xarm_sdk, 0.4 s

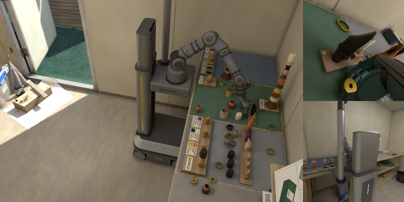R 534 -190 15, 0 0 -100, 50 -87 0, 27, tips 13 20 104, 20 59 105, 6 60 105. Base. Camera 268 -1530 1318, -18 69 -70, 97 25 1
arm.set_servo_cartesian([533.9, -190.3, 15.1, -179.8, -0.1, 29.9])
arm.set_gripper_position(288)
arm.move_thumb(12.6, 19.5, 104.2)
arm.move_index(19.8, 58.7, 105.4)
arm.move_middle(5.6, 60.1, 104.9)
base.move(0.0, 0.0, 0.0)

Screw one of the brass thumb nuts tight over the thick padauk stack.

arm.set_gripper_position(92)
arm.move_thumb(12.6, 22.2, 104.4)
arm.move_index(19.9, 54.3, 105.6)
arm.move_middle(5.6, 57.0, 105.1)
base.move(0.0, -0.1, 0.0)
